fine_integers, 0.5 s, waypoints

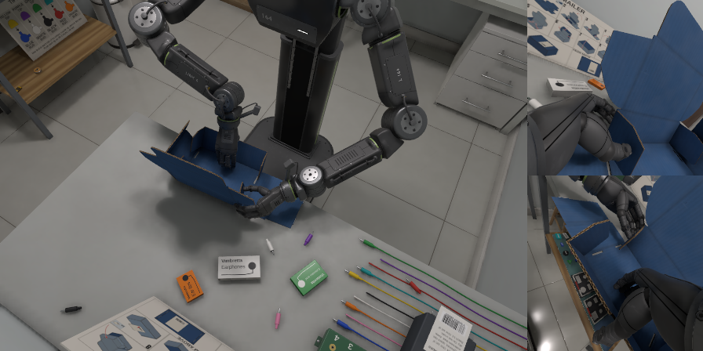R 429 7 824, -21 -10 -97, 88 40 -23, 71, tips 13 -3 104, 18 80 105, 4 82 105, -11 82 102, -23 81 89. L 558 121 854, 13 -92 -37, -99 -14 0, 44, tips 12 -12 104, 17 -69 105, 4 -67 105, -11 -64 102, -23 -66 92. Base. Camera 921 375 1740, -44 -23 -86, -51 86 3
42934,685,82422,-16220,-25247,2983,7135,1286,-261,10421,1787,8031,10538,359,8237,10473,-1078,8154,10222,-2298,8073,8947,55793,12098,85361,16024,-13909,10930,4383,1195,-1164,10430,1726,-6949,10480,367,-6667,10489,-1063,-6405,10218,-2304,-6588,9168,0,0,0

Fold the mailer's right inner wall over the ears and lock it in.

42739,651,81526,-16005,-25068,3335,7777,1274,-240,10425,1785,7955,10453,553,9420,10578,-1084,8113,10222,-2325,8209,8934,54891,16925,86365,16558,-14528,10267,4574,1248,-917,10444,1728,-6969,10485,367,-6914,10500,-1065,-7008,10221,-2303,-7167,9173,4,9,-1
